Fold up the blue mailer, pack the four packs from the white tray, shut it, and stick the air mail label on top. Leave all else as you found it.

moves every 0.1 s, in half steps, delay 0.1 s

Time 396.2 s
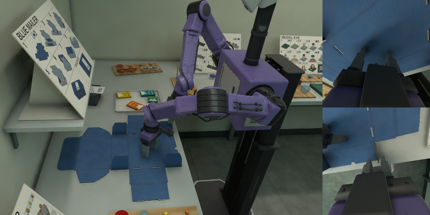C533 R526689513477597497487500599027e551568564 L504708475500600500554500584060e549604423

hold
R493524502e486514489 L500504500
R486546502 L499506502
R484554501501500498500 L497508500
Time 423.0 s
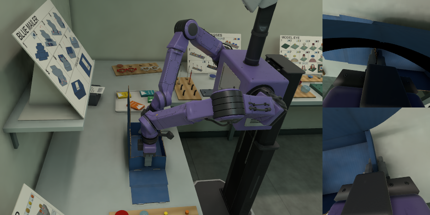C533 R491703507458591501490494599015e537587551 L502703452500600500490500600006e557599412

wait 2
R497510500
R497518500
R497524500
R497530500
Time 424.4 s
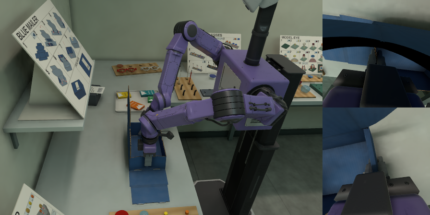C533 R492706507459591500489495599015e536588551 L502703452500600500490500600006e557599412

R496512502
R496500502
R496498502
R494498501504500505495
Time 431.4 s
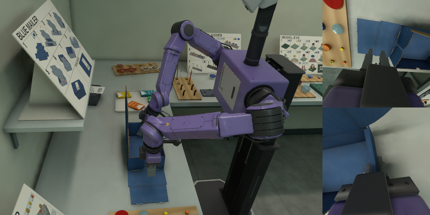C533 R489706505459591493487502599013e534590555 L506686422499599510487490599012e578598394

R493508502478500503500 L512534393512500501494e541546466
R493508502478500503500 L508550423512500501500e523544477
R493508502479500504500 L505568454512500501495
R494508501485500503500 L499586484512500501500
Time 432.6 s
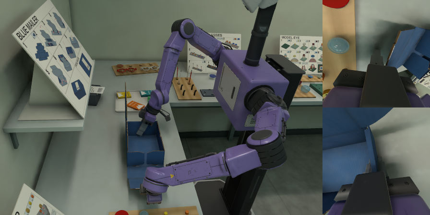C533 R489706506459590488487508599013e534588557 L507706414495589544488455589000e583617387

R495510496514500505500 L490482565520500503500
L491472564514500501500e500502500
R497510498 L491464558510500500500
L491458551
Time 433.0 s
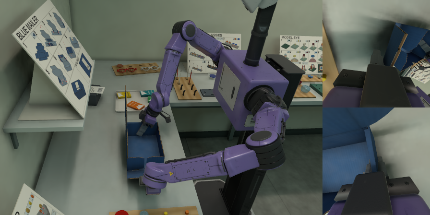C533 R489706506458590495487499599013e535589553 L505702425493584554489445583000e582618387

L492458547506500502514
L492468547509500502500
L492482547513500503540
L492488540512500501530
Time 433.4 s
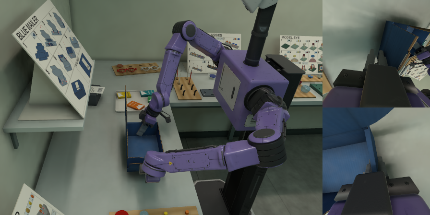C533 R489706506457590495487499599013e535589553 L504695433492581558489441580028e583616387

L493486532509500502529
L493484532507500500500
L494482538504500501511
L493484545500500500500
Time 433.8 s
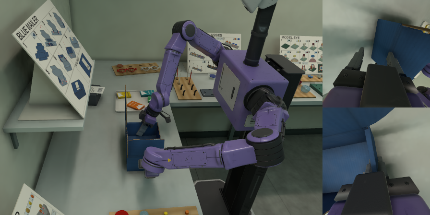C533 R489706505458590493487502599013e535589553 L503693439492578562490437577079e582616387

L492486560494502498490
R498510496 L491490564488502499500
L492498560481500498492
L488502541472494504500e475462523
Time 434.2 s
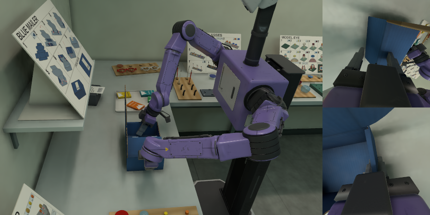C533 R489706506457590495487499599013e535589553 L502690447492580559490440579059e579613389

L486508532461490511494
L483520522444486520500
L480530513428486528500
L480538500422488533500e427364651
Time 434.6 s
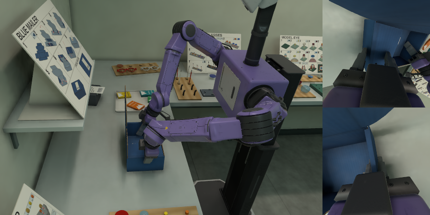C533 R489706506457590495487499599013e535589553 L500692453483592536488462592054e574604395

L479544494425492536496e421382684
L483554487446494531500e433430663
L485564483469498527491e448480611
L494550475485500516500e469502557
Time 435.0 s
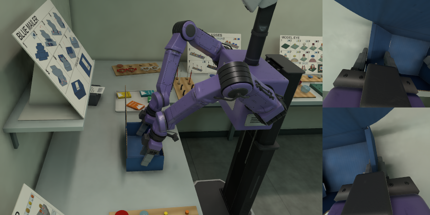C533 R489706506457590495488499599013e535589552 L497699452464593496487499599043e561583422

L499534472490500507494e481506531
L499516472489500501500e492502514
L500504477490500500478
L499504482
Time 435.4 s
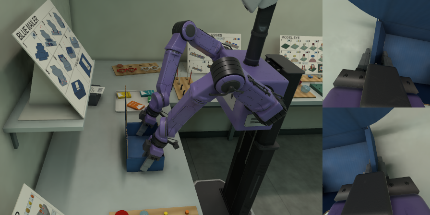C533 R489706505458590495487500599013e535589553 L497704449459591491487504599030e558583429

hold
L495504494
L496504495
hold
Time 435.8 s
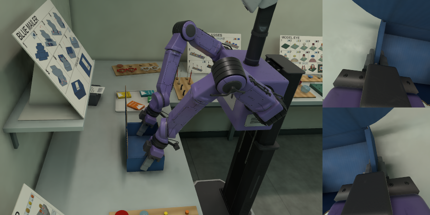C533 R489706506457590495487500599013e535589552 L497704447459591491487505599016e558583429

hold
L496510495
L496516495
L498522496
L498526496
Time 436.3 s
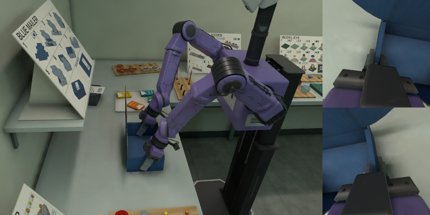C533 R489706506457590495487500599013e535589552 L497704447459590490487505599016e558583429

L498528496
L497524498
L497526498
L497528498
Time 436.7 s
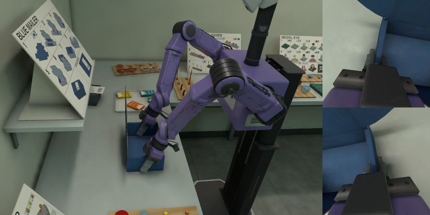C533 R489706506457590495487500599013e535589552 L497706447459591490487505599016e557585429

hold
hold
hold
R496504499500500500500
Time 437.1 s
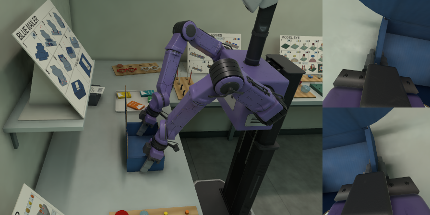C533 R489706506457590495487500599013e535589552 L498706447460591490487505599016e556585429

hold
hold
hold
hold
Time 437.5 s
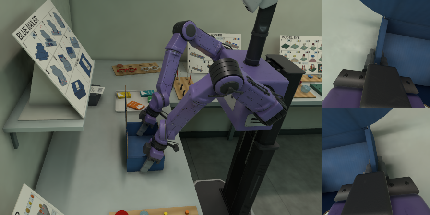C533 R489706506458590495487500599013e535589553 L498706447460591490487505599016e556585430

R496504499500500500500
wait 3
R496504499500500500517 L487514497
R496496499501500498500 L484506498495500504506
R494462501504500488500 L481504498
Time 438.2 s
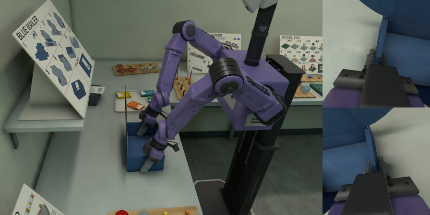C533 R489706506458590495487500599030e535589553 L498706447461591490487505599016e556584430

R496422502506500472500e484490583
R503388502508500453500e477496609 L490510497
R516380512507500445500e481504604 L494516498
R513408555504498455500e495496602 L494522498
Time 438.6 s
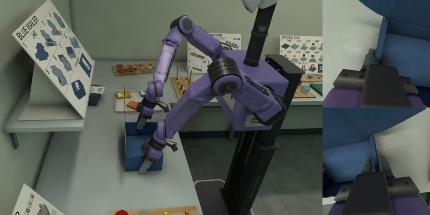C533 R490692506474597499488498599030e533587564 L496706447460591489488507599022e556585431

R504446604502500474519e509486613 L496524499500500503508
R491476640499504489500e522484623 L495524496
R485492650499512494515e529490620 L497518498500498500500
R481502637499522494500 L498492496503498492500e510492497
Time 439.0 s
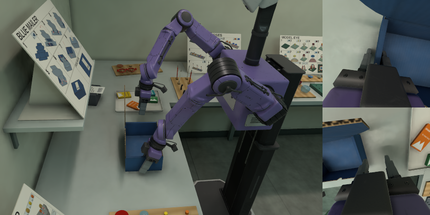C533 R490682524488599499489500599062e534585583 L496706447461591489488506599030e555585431

R481508617500532493500 L501460498508498486500e530482465
R480512605500538493506 L500424500513498480500e550484425
R475516615500552493500 L509390502514498465500e558492408
R469524630499566492500 L522374501514498453500e551500421
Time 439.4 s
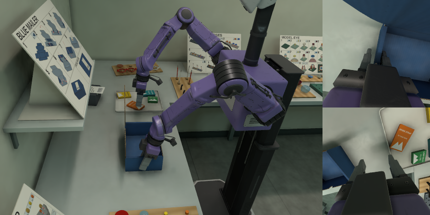C533 R487683545492600500508500600069e538586598 L496699446471595493487503599030e560583425

R466532630499570492500 L528394476511500456500e547506433
R468540614499564492500 L528430441509502469504e546508440
R480546575499544494500 L527462409505502481500e548510441
R489546537500524497500 L527474392503500487511e551512443
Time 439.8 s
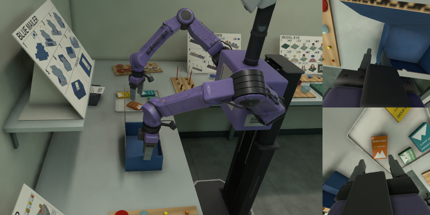C533 R481689567498600501546500589069e540589606 L501682441493600499487500599030e569583412

R499534512 L530476389501500488500e550512448
L529476394500500490500e548514454
L520482425500500493500e533508470
hold
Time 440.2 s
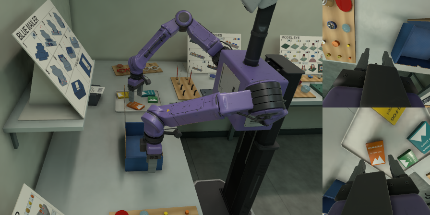C533 R480694569499600501552500585069e539592607 L506678422499600500487500599041e578586403

hold
hold
hold
hold
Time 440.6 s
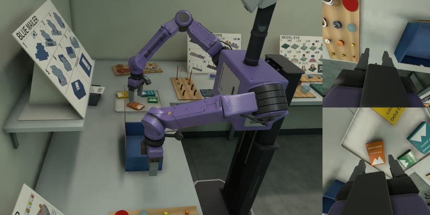C533 R480694569499600501552500586069e539591607 L506677419500600500487500599041e580586401

L501500498
hold
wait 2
R501532498500500497500
R504560498498502496500
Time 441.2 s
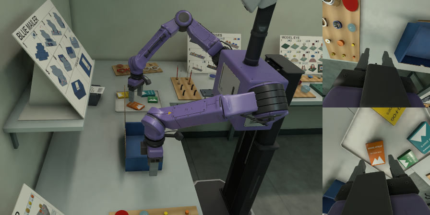C533 R480694569498600501552500586069e539591607 L507677419500600500487500599041e580586401

R503572500
R502562501
R500540500
R503522500
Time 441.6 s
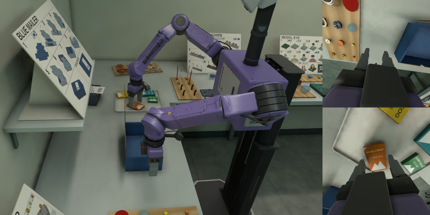C533 R481705569501600501553499585069e535596605 L506677419500600500487500599041e580586401

R503510500
hold
hold
hold
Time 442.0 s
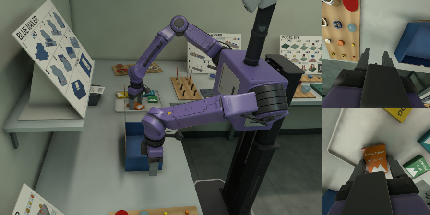C533 R481708569500600501553499585069e534598604 L507677419500600500487500599041e580586401

R500500500500500500480
hold
hold
hold
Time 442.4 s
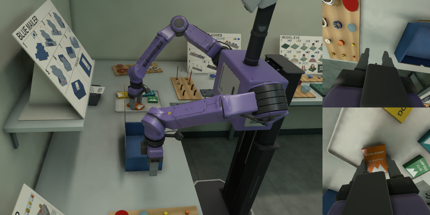C533 R481708569500600501552499585056e534598604 L507677419500600500487500599041e580586401

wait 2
R500446497500498500504e521478516
R503396490500492500500e537454521
R514378458500476500500e537446511
R528398424500456500500e521454489
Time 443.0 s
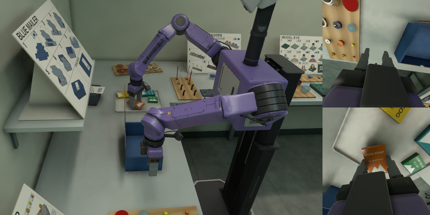C533 R481700569500600500551500586056e536594606 L506677419501600500487500599041e580586401

R538428385501438498500e501468466
R540450362501426498500e487480447
R541468348501430498500e477490432
R539476344498440499500e472494418
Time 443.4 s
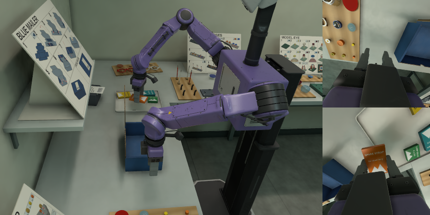C533 R486685552500600501521499598056e538588602 L507677419500600500487500599041e580586401

R535484343498458499500e470500404
R527490340497472500500e473506391
R521498337e476514381 L500500500
R518500335497494500500e482520375
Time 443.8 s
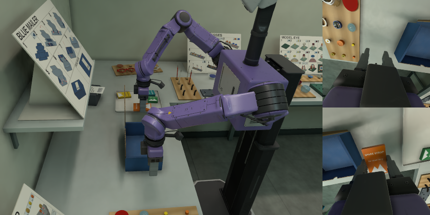C533 R492682524500600501491499600056e533587585 L507677419500600500487500599041e580586401

R517502334e489530370
R517504334e497540366
R515504335e505550365
R515510343e513560369
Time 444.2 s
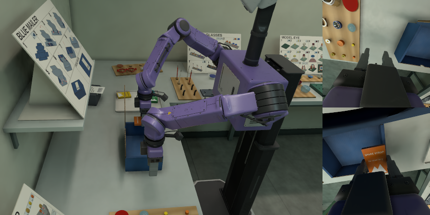C533 R496682495501600501488499599056e531592562 L507677419500600500487500599041e580586401

R511532365e516570384
R504560392e516584401
R496596434e502600431
R489620469e496604459
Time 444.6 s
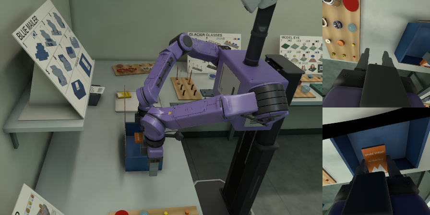C533 R498687471501600501488499599056e533604541 L507677419500600500487500599041e580586401

R489610491e493584482
R490580500499502502513
R494542501
R497518500500500503500
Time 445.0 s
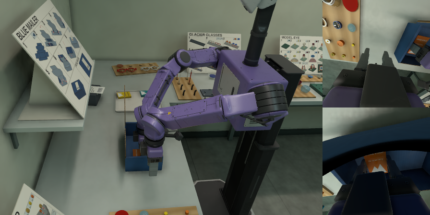C533 R497705466501600500488500599069e533620535 L506677419500600500487500599041e580586401

R499504502
hold
hold
R499500502
